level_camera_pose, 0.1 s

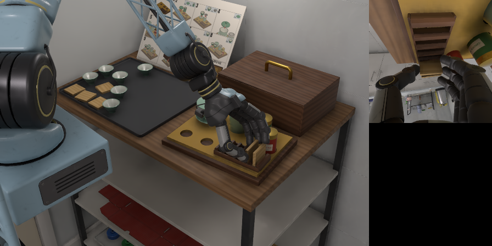R 152 756 1011, 55 80 -23, 60 -18 78, 53, tips 0 -38 176, 30 31 177, 0 38 179, -30 31 178. Base. Camera 838, -2 56 83, 100 3 0
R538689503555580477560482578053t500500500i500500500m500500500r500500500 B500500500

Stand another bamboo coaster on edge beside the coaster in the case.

R538689503555580477560482578055t500499500i500502500m500502500r500502500
